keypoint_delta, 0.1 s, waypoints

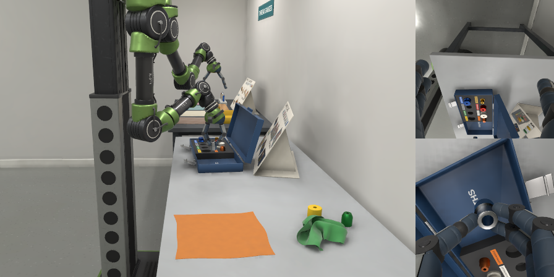R 30 412 1594, -2 100 -1, -98 -2 20, 13, tips 0 -15 145, 12 17 146, -12 13 146. L 39 238 2313, 0 98 -20, 100 0 -1, 126, tips 0 75 145, 12 -74 147, -12 -74 147. Base. Camera 1351, 0 24 97, 100 -1 0

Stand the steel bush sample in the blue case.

R491500565485499504511499498t500514494i500486495m500491497 L500500499500500501500500502 B500500500
